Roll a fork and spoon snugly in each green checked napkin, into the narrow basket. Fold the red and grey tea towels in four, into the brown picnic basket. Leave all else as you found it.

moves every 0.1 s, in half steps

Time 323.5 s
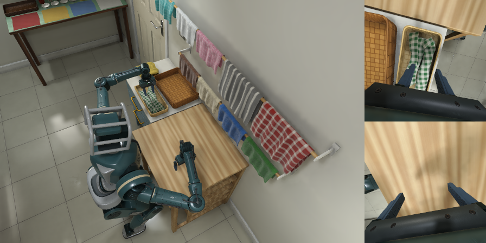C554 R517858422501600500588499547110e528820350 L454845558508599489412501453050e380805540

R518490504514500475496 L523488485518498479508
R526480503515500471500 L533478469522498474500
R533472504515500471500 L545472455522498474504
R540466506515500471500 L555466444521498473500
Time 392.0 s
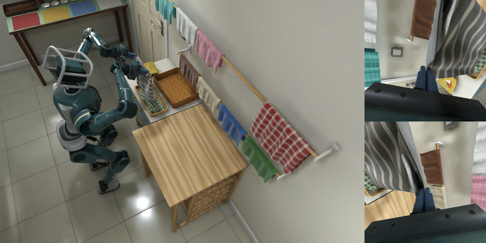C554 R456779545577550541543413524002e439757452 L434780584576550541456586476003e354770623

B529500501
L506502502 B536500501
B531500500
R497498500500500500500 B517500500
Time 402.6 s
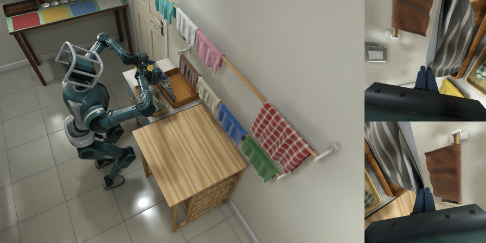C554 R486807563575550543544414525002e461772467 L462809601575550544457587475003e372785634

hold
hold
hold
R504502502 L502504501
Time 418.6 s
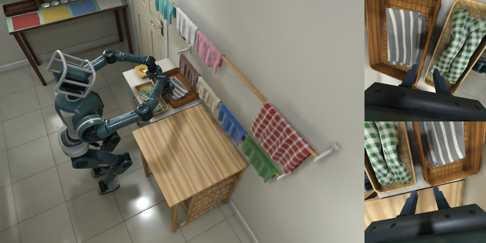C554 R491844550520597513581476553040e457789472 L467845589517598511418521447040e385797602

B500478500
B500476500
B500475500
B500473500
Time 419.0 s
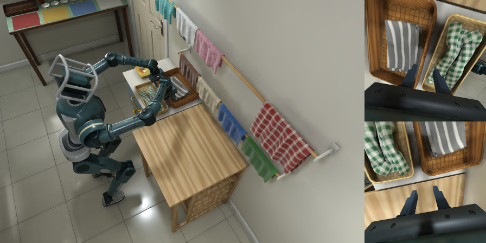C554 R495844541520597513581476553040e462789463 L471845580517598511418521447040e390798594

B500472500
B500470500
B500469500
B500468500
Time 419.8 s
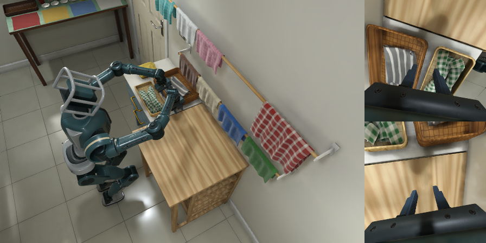C554 R508844518520597513581476553040e475789439 L484845557517598511418521447040e403797570

B500463500
B500463500
B500462500
B500461500
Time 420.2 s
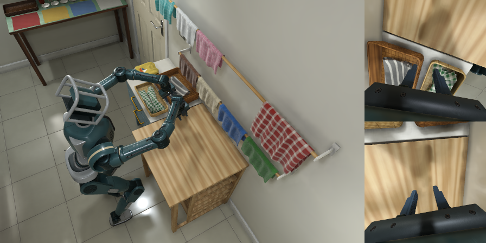C554 R516844504520597513581476553040e483789425 L492845543517598511418521447040e410797556

B500461500
B500460500
B500459500
B500459501
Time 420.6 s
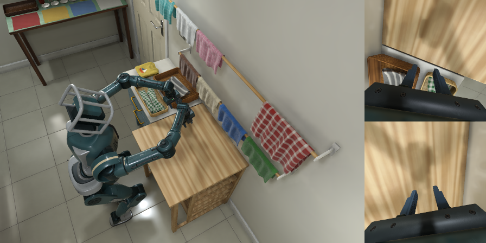C554 R524844489520597513581476553040e491789410 L500845528517598511418521447040e419797541

B500459500
B500459500
B500458500
B500458500
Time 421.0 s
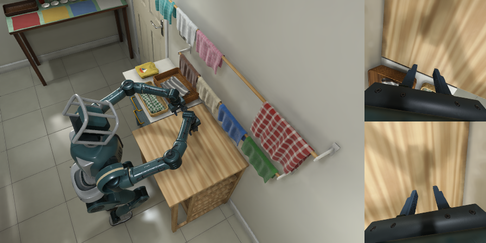C554 R533844474520597513581476553040e500789395 L509845513517598512418521447040e427797526

B500458500
B500458500
B500458500
B500457500
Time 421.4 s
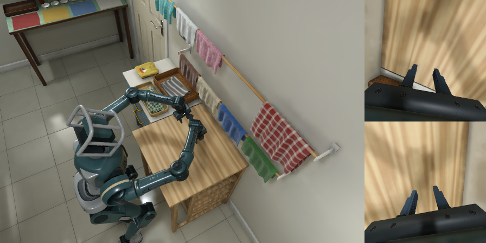C554 R541844458520597513581476553040e508789379 L518845497517598511418521446040e436797510

B500458500
B500459501
B500460500
B500459500
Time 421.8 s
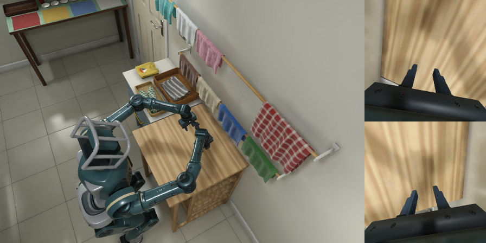C554 R550844443520597513581476553040e517789364 L526845482517598511418521446040e444797495

B500459500
B500460500
B500461500
B500462500
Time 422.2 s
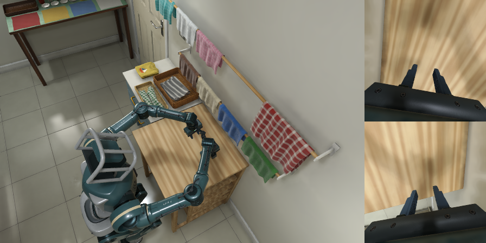C554 R557844430520597513581476553040e525789349 L533845468517598511418521446040e452797480

B500462500
B500464500
B500464500
B500465500
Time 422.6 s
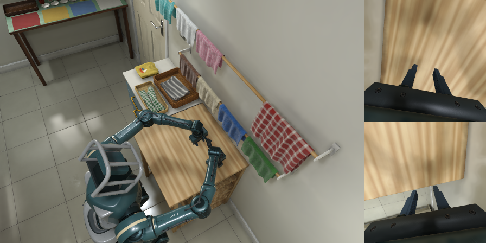C554 R565844416520597513581476553040e533789335 L541845455517598512418521446040e460797466

B500466500
B500468501
B500468501
B500469500
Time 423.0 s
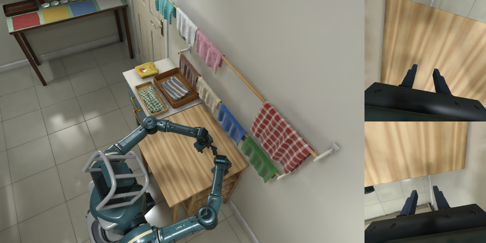C554 R573844402520597514581476554040e540789323 L549845441517598512418521446040e467797454

B500470500
B500472500
B500473500
B500474500
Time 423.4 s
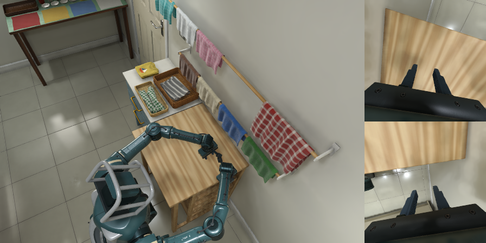C554 R578844393520597513581476553040e546789313 L554845431517598511418521446040e473797443

B500476500
B500477500
B500479500
B500480500
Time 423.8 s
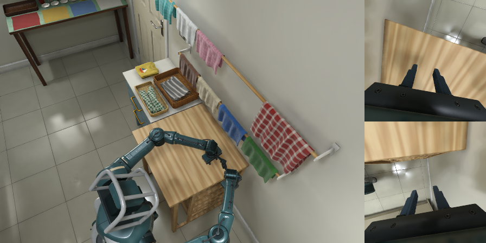C554 R583844384520597514581476553040e550789304 L559845422517598512418521446040e478797435

B500482500
B500484500
B500485500
B500486500
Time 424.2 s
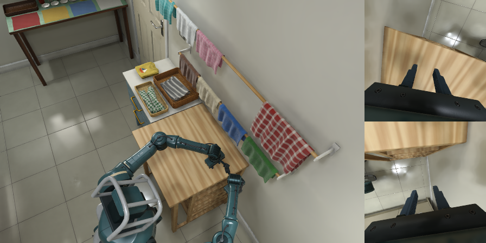C554 R587844376520597513581476553040e554789298 L563845415517598512418521446040e481797428

B500488500
B500490500
B500492500
B500493500
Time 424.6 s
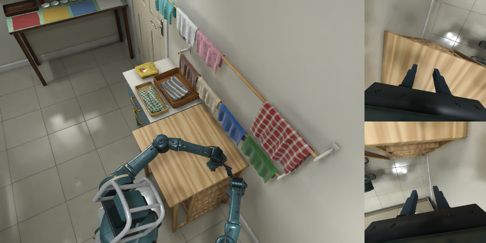C554 R589844372520597514581476553040e556789294 L565845411517598512418521446040e483797424

B500495500
B500497500
hold
hold
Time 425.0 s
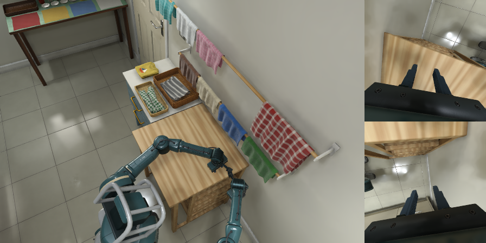C554 R590844371520597514581476553040e557789292 L566845410517598512418521446040e484797423

hold
E500488
E500463
E500435
E500420
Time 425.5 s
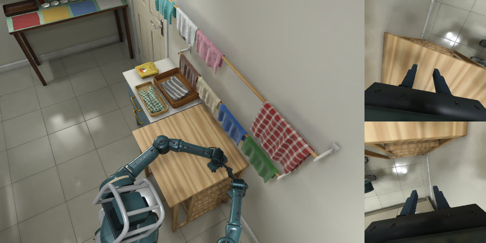C554 R590844371520597513581476553040e557789293 L566845410517598512418521446040e484797423

E500426
E500450
hold
hold
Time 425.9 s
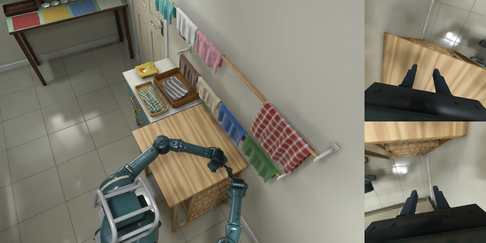C554 R590844371520597513581476553040e557789293 L566845410517598512418521446040e484797423

hold
hold
hold
hold
R504496500507502488505 L503496502507502488504
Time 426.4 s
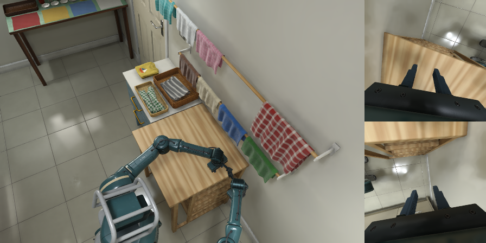C554 R590844371521597514581475553040e557789293 L566845410518598512418522446041e484797423

R509492500513504477510 L507490504515504477510
R510484499517504473500 L509482505518504471500
R511480497517504473505 L509478505517504470504
R513476493516504472500 L509474505517504470500
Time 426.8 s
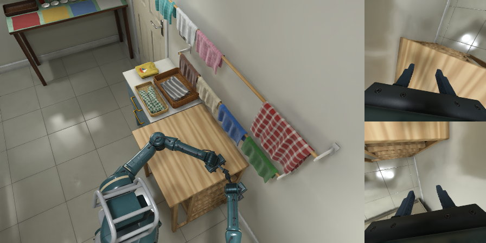C554 R592841371538590523576456547055e558787285 L567842411536591522423542452054e478797428

R513470493516504472505 L509468505517504470505
R513466493516502472500 L510464503517504470500
R514466492517502473505e499480470 L509464505518504471505
R513466489517504473500e498480471 L509462505518504471500
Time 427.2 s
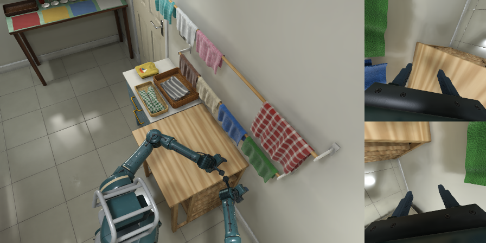C554 R594834369556577532566436539065e558783278 L569835412555577531433563461064e474795432

R513464489516504472505 L509460505518504471505
R512464491516504472500 L510462503516504472500
R514466492516504472503 L510464503516504472504e483492509
R514466492517502470500 L509464505517502470500
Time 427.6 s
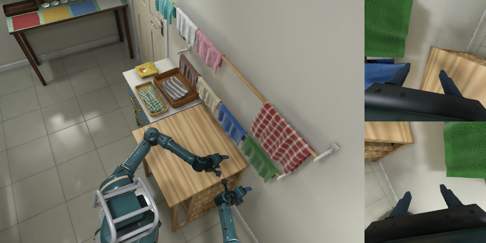C554 R597826367573557539550418527073e558781273 L572826413572557539450582473073e470794434

R511466492518500469504 L507462504518500469503
R511466492517500470500 L507464504518500469500
R514468492517500470503 L509464505518500469503
R516466493516500468500e502506488 L509464505517500470500
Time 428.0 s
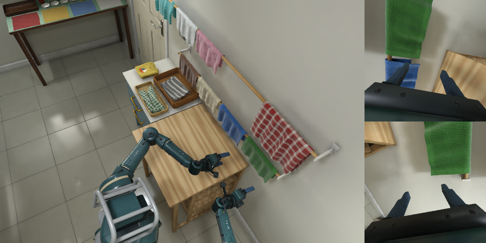C554 R600819365583534544530406516080e559782269 L573818414583534544470594484079e468796435

R514466492516500468503 L509462505518500469504
R513462493518500469500 L509462505518500469500
R514464492518500469504 L509462505518500469503
R513462493516500468500 L509460505518500469500
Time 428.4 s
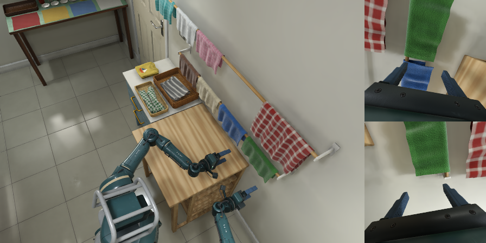C554 R603811363588508547507400504087e559785267 L575810415588508547493600496086e468798436

R512462495516500468503 L509460505516500468503
R511462497518500469500e503512502 L509460505516500468500e506508497
R513462498518500469500 L509462505518500469500
R512460500518500469500 L509456505518500469500
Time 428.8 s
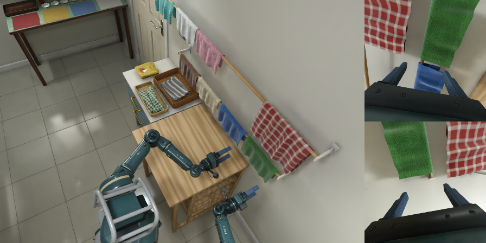C554 R606802363587482546484402491090e560788267 L577801416587482546516598508089e469801435

R512458502516500468504 L510456506518500469505
R513456505517500466500 L515454506518500467500
R517452507517500466500e502510522 L517452507518500467500
R519452506518500467500e501508528 L516450509518500467500
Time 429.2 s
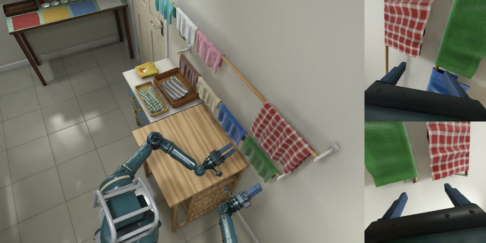C554 R609793364579456542461410480094e561791270 L580791418579456542539590521094e473804433

R518452505518498467504 L514452508518500467503
R515458506518498467500 L514458508518500467500e527506481
R513464505517500466500 L510464506518500467500e531506478
R507472504517500466500 L505470503517500466500e531508476
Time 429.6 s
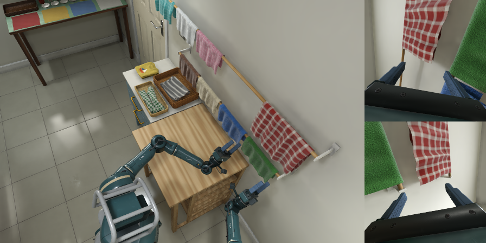C554 R612784365565433535440426468098e561794277 L583782419565433535559574532097e478805429

R502480501518500469500 L502480501516500468500
R498490499511500481500 L501490498511500481500
R498496499504500493503 L500496500504500493503
R498498499
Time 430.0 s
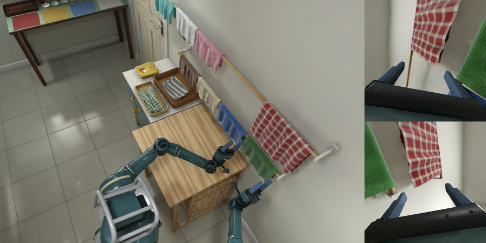C554 R612782365556423530432436464101e561797282 L583780419556423530568564536100e482807425

hold
hold
hold
R506492501 L505492503
R513486505 L512484507
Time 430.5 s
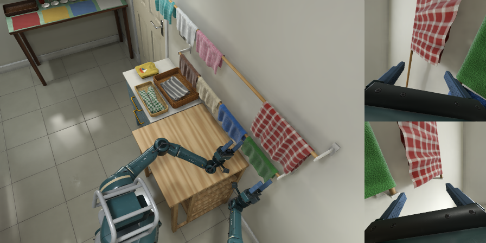C554 R612782365557423530432436464101e561797282 L583780419556423530568564536100e482807425

R520476509 L521474512
R524470511 L525470516
R525468512 L528466516
R527468513 L527466513
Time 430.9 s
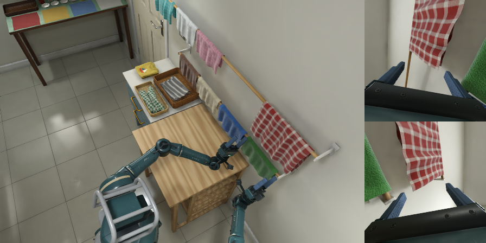C554 R617776367556423530432436464101e560796284 L589774422556423530568564536100e485805422

R525470512 L525470512
R521470512e494486519 L523472513
R521470512 L521470512
R521470512 L519470511
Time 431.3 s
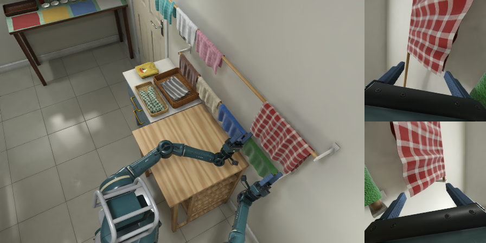C554 R622769370556423530432436464101e559794288 L594767425556423530568564536100e489802418

R521474512 L519474511
R518476508 L517478510
R512482507 L512482507
R509488505 L507488504
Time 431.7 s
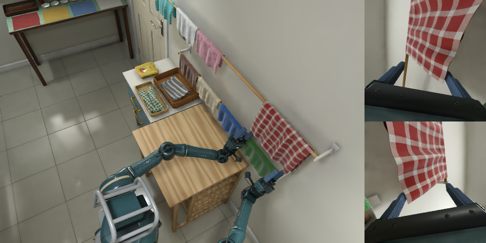C554 R626764371556423530432436464101e558793292 L597763426556423530568564536100e491801415

L503494502
hold
L500500500
hold
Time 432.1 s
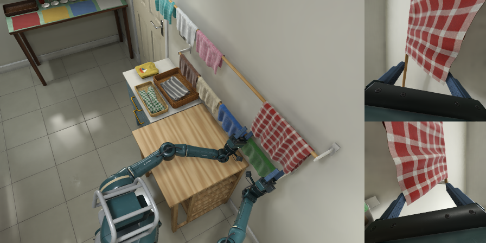C554 R626763372556423530432436464101e558793292 L598761427556423530568564536100e492800414

hold
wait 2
R502498501 L502500501
R502496501500500500493 L502498501500500500493
L500496500
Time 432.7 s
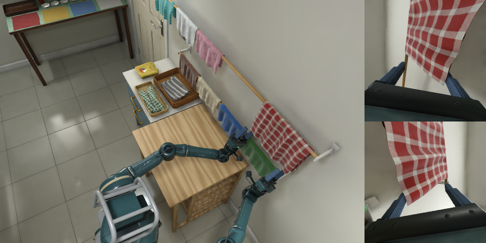C554 R627763372557423530432436464094e558793292 L598761427556423530568564536093e492800414

R498496499500500500493 L498496499500500500493
R497496498 L497496498
R495498497500500500493 L495498497500500500493
R493498496 L495498497
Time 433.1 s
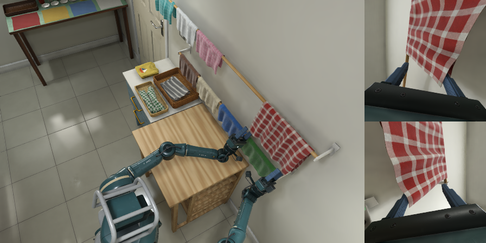C554 R626763372557423530432436464082e558792292 L597761426556423530568564536082e491800415

R493498496500500500493 L495498497500500500493
R496500495 L495500497
R495502497500500500493 L495502497500500500493
R495504497 L494504499
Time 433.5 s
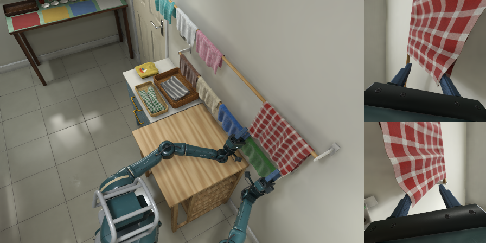C554 R625763371557423530433436464068e558792290 L596761426556423530568564536068e490800416

R495504497500500500493 L494504499500500500493
R495506497 L495506497
R495506497500500500493 L496506495500500500493
R495506497 L495504497e493492505
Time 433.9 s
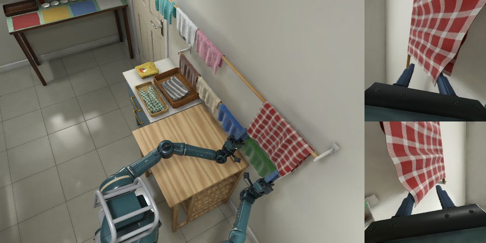C554 R624763370557423530432436464054e558792289 L595762425557423530568564536054e489800417

R495504497500500500493 L495504497500500500493
R495504497 L495504497
R495504497500500500493 L495506497500500500493
R495504497 L494504499
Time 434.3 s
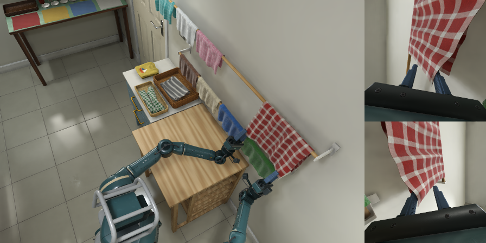C554 R622765370557423530433436464039e559792288 L594763425557423530568564536040e488799418

R495504497500500500493 L495504497500500500493
R495504497 L496504495
R497504498500500500493 L495504497500500500493
R497504498 L496504500
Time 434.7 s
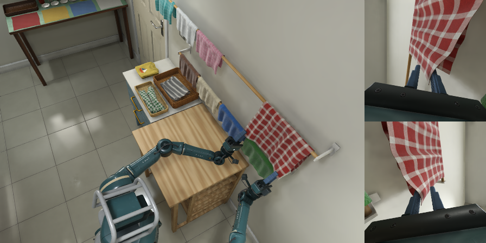C554 R621765369557423530433436464025e559792287 L593764424557423530568564536026e488800419

R498504499500500500493 L498504499500500500493
R498504499
R500502500500500500493 L500502500500500500493
hold
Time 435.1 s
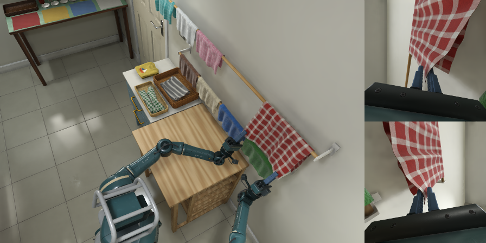C554 R621766369557423530433436464011e559792286 L592764424557423530568564536012e487800420

R500500500500500500496 L500502500500500500496
R500502500
R500502500500500500497 L500502500500500500497
hold
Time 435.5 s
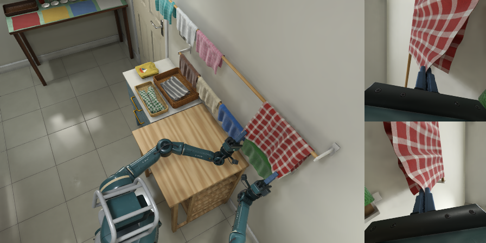C554 R621766369557423530433436464002e559792286 L592764424557423530568564536002e487800420

hold
hold
L500498500500500500497
R500500500500500500504
hold
L500500500500500500504
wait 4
R486492492499500502500 L486494492498500503500
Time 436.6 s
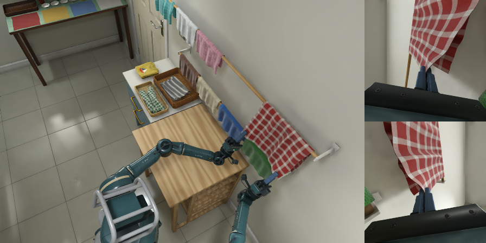C554 R621766369557423530433436464002e559792286 L592764424557423530568564536002e487800420

R470482483497500505500e502470464 L469484485497500505500
R451466473496500507500e500456447 L450470475497500505500
R437458465496500507500e497454436 L438462468496500507500
R436454462496502507500e493458439 L434456466496500507500
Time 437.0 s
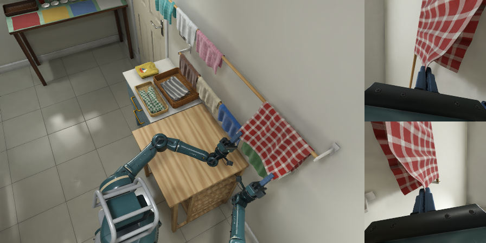C554 R612761364560427532436432465002e559785276 L583759419560427532564568534002e480796427

R440448464497502505500e490460444 L438454468497500505500
R448446471497500505500e489464455 L447454473497500505500
R456448476e487468461 L457452478
R463446480498500503500e485468469 L462450481498500503500
